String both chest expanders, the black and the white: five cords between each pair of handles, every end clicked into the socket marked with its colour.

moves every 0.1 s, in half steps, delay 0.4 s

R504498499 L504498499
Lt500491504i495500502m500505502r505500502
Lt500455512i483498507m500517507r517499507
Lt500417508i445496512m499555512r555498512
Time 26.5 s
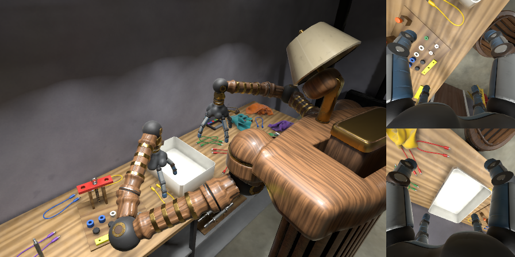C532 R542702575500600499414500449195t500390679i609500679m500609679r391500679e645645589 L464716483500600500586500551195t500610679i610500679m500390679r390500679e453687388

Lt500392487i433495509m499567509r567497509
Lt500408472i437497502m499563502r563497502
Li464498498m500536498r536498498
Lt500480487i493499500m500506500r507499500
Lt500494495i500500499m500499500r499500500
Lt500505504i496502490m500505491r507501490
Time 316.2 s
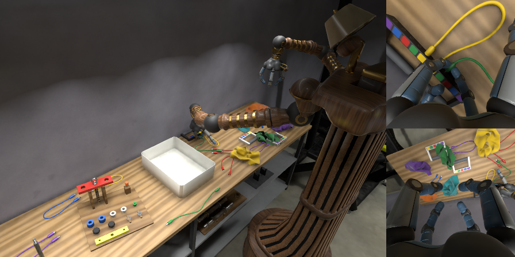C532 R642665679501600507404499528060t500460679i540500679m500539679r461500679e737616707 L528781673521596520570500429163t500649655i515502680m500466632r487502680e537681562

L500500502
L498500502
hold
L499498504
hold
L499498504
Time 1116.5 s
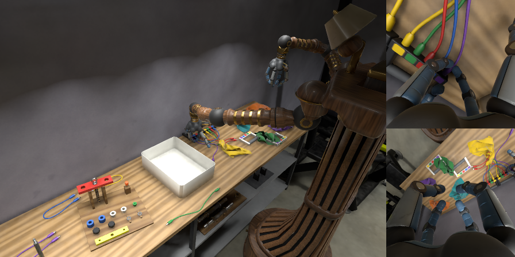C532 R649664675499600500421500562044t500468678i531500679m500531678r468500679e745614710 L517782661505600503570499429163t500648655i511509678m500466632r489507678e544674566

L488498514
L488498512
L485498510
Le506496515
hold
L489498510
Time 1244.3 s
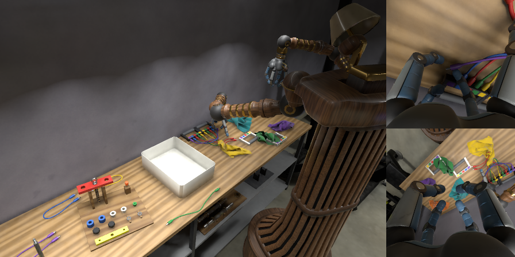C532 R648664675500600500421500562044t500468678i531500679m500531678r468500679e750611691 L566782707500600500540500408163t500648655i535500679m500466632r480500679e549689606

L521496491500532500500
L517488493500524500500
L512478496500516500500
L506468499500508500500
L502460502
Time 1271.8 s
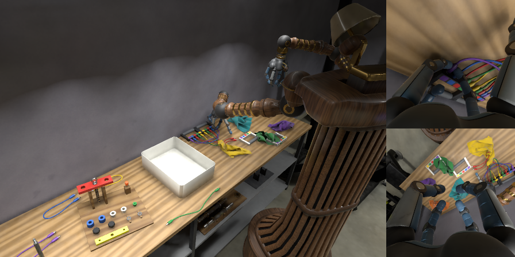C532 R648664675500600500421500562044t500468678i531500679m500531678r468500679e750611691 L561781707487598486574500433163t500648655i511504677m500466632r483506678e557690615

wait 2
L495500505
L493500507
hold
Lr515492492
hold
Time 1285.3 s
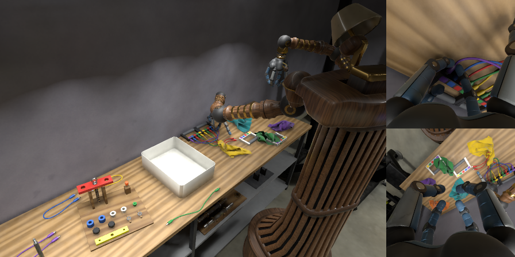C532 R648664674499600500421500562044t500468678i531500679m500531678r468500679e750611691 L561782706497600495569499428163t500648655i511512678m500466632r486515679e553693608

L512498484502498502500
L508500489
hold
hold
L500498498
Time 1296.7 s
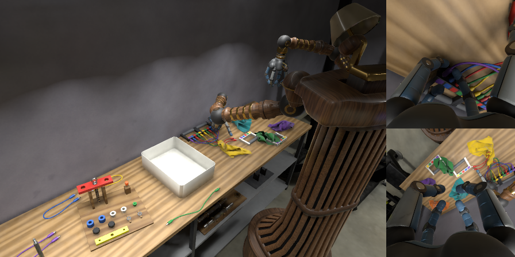C532 R648664675500600500421500562044t500468678i531500679m500531678r468500679e750611691 L563781703496600496569500428163t500648655i519501679m500466632r483501679e550694603

Li498501498r505498497
Li502501499r503499497
L504500499i506500500r498500499
L506500497i507499500r495501500
L509498495i506498500r494501500
L509498493i504497501r493502501
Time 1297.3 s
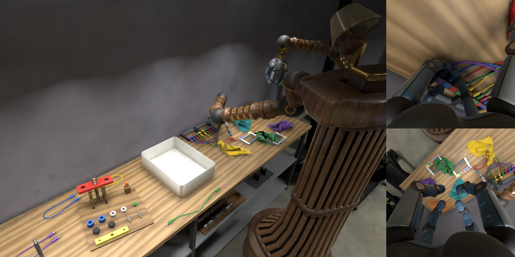C532 R648664675500600500421500562044t500468678i531500679m500531678r468500679e750611691 L562781702496600496569500428163t500648655i514502680m500466632r488499680e550694603

L509498493i499498501r497501501
Li494500500r501500501
L503498495i492503499r504500501
Li492505499
Li496503500
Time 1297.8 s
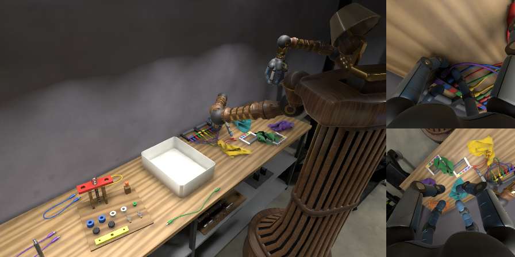C532 R648664675500600500421500562044t500468678i531500679m500531678r468500679e750611691 L564781702495600496569501428163t500648655i521500679m500466632r483501678e550694602

Li502499500r501499499
Li504497500
Li504498500
Li503499500r499500500
hold
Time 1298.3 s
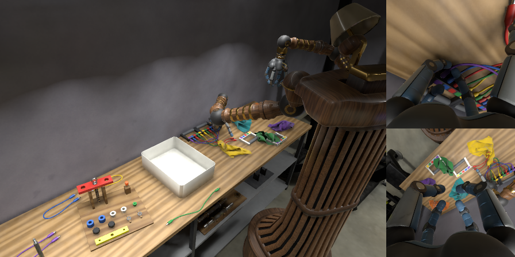C532 R648664675500600500421500562044t500468678i531500679m500531678r468500679e750611691 L564782701496600496569500428163t500648655i512503679m500466632r486501680e550695602

hold
L499498494500502500500
L496498488502504500500
hold
hold
hold
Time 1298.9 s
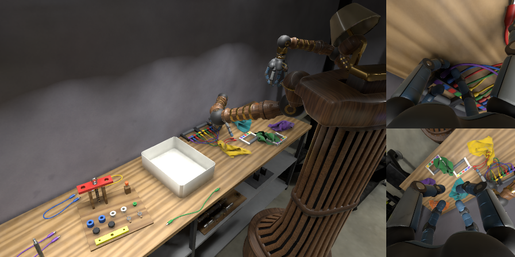C532 R648664675500600500421500562044t500468678i531500679m500531678r468500679e750611691 L564781701496600496569500428163t500648655i517500678m500466632r485500679e550695602

hold
Li492500499r508500497
hold
Li491500498
Li492499497r507499497
Li487499493r511499496
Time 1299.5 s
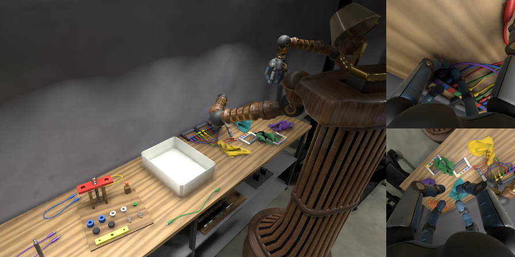C532 R648664675500600500421500562044t500468678i531500679m500531678r468500679e750611691 L563782700496600497568501427163t500648655i517500678m500466632r486500678e549695600

L502498498i485499492
Li484499491r513499494
Li483499490r516499490
hold
hold
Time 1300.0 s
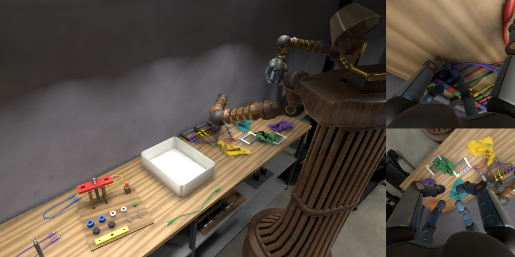C532 R648664675500600500421500562044t500468678i531500679m500531678r468500679e750611691 L563781700496600497568501427163t500648655i512500679m500466632r490500678e549695600

hold
L498500502i483499490
L495500505
L495500509498498500500
L495500509498496502500
L497500507r516498490
Lr516495490
Lr516492490
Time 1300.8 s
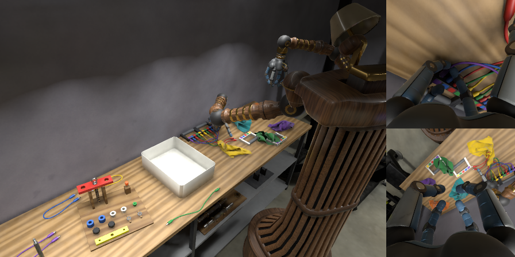C532 R648664675500600500421500562044t500468678i531500679m500531678r468500679e750611691 L563781701496600497568500427163t500648655i513501680m500466632r491501678e549695600

Lr516490489
Lr515492491
Li483497490r517495490
hold
hold
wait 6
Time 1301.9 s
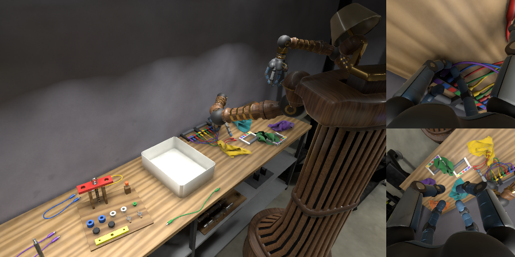C532 R648664675500600500421500562044t500468678i531500679m500531678r468500679e750611691 L562781702496600496569500428163t500648655i512503679m500466632r491503679e550694602

L492500503
L489500506
L489500508e502490516
L490500512i483494490r516492490
L488502512
L485502508i484491491r516489490
Li483492490r517490490
L489500508
hold
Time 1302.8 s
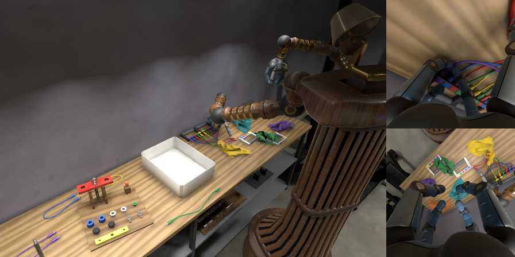C532 R648664674499600500421500562044t500468678i531500679m500531678r468500679e750611691 L561781702496600496569500428163t500648655i512507679m500466632r491507678e550693604

hold
hold
L487502506
L483502507
L483502509r517487490
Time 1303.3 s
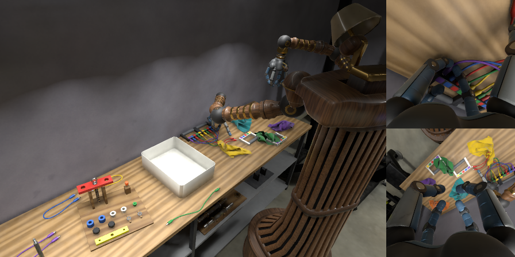C532 R648664675499600500421500562044t500468678i531500679m500531678r468500679e750611691 L561781703496600495569499428163t500648655i512510679m500466632r491510678e551693604

L485502510
L483502511
L481502509
L483502509
hold
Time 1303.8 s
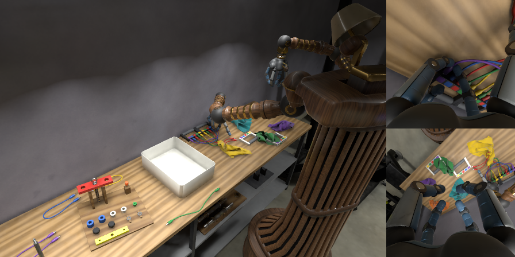C532 R648664674499600500421500562044t500468678i531500679m500531678r468500679e750611691 L560782704496600495569499427163t500648655i512512679m500466632r491511678e551693605

L487502508
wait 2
L483502509
L481502509
hold
L483502511
L483502511
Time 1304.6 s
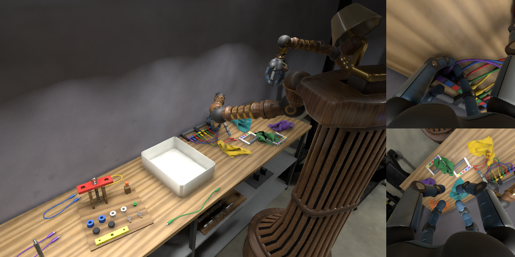C532 R648664674499600500421500562044t500468678i531500679m500531678r468500679e750611691 L560782704497600495569499427163t500648655i513515678m500466632r491512678e551693605

L481504509
hold
L485502508
hold
hold
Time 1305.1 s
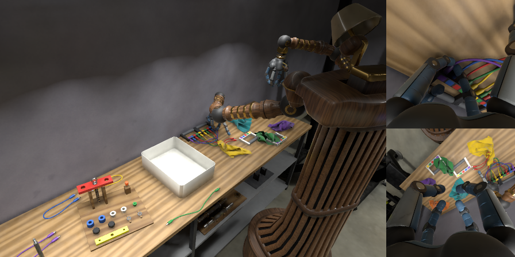C532 R648664675499600500421500562044t500468678i531500679m500531678r468500679e750611691 L559782705496600495569499428163t500648655i513515678m500466632r491513678e551692606

L494502501
L505500493
L512500488
L516498485
L511498490
hold
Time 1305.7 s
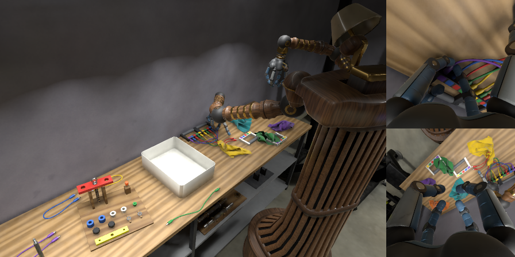C532 R648664675499600500421500562044t500468678i531500679m500531678r468500679e750611691 L559782704496600495569499428163t500648655i513512679m500466632r491510678e551693606

Lr517499489
hold
Li503500500r494500500
Li506500500r492500501
Li508500501r492500501
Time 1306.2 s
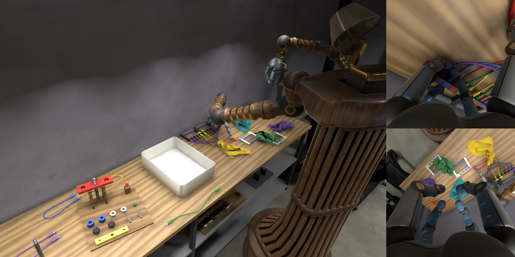C532 R648664675500600500421500562044t500468678i531500679m500531678r468500679e750611691 L562781702495600496569500428163t500648655i512502679m500466632r491499679e550694602

Li505500501r491499501
L502498498i500500501r490499502
Li496500501r491498504
Li492500499r496498504
Li492500499r504497501
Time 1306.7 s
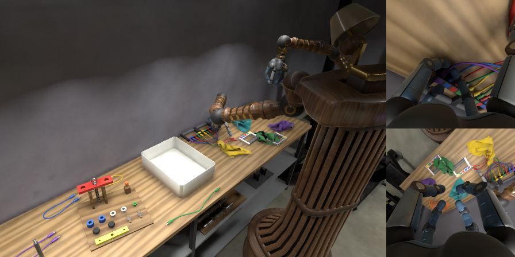C532 R648664675500600500421500562044t500468678i531500679m500531678r468500679e750611691 L562781702495600496569501428163t500648655i517502679m500466632r487500678e550694603

Li495500498r508497499
Li501500500r508497499
Li504500500r508498498
Lr506498498
Lr503499497
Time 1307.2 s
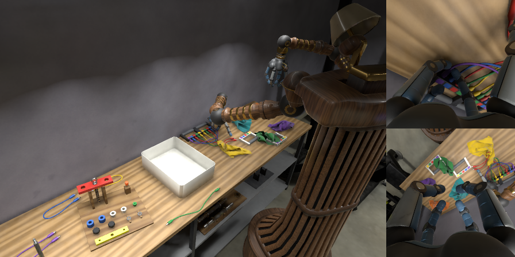C532 R648664675500600500421500562044t500468678i531500679m500531678r468500679e750611691 L562781702495600496569501428163t500648655i511502679m500466632r485499679e550694602

Lr495499500
Li501500500r492500501
L506498497r492500501
L507498493r491500501
L507498491r494500502
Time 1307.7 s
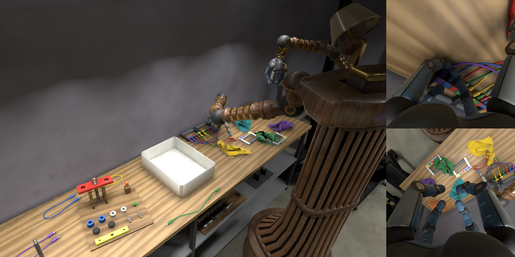C532 R648664675500600500421500562044t500468678i531500679m500531678r468500679e750611691 L562781702495600496569501428163t500648655i515502679m500466632r489499678e550694602

L507498491r497501502
L505498493r504501501
Lr508501499
L504498497r505501499
Li501499500r502500499
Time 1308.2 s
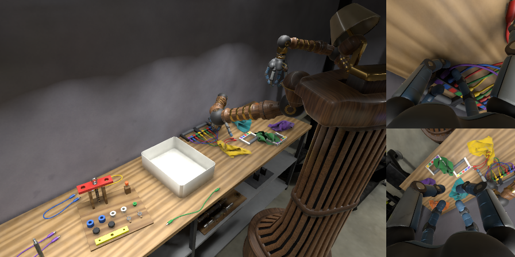C532 R648664675500600500421500562044t500468678i531500679m500531678r468500679e750611691 L563781701495600496569501428163t500648655i515502679m500466632r481499679e550695602

hold
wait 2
L502488498e499488508
L502476498
L499462496i501499500r500501500
L495456491
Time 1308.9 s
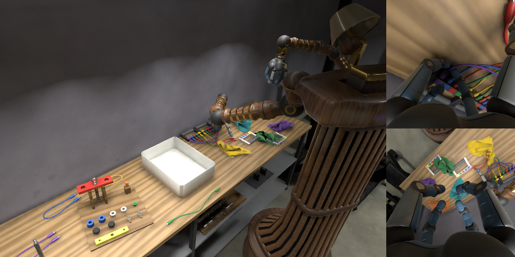C532 R648664675500600500421500562044t500468678i531500679m500531678r468500679e750611691 L563781701495600496569501428163t500648655i516501679m500466632r486499679e550695601

L482452474500500498500
L470452458502500498500
L460452449502500498500e467484452
L460452447e467478452
L460452447500500498500
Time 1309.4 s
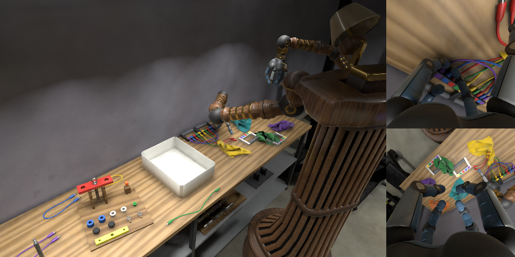C532 R648664675500600500421500562044t500468678i531500679m500531678r468500679e750611691 L562774700495600497569501428163t500648655i517500679m500466632r486500679e547691600

L462454447
L460454447500500498500
L460454447499500496500
L460454447499498496500e479480453
L460454447500498498500e479476453
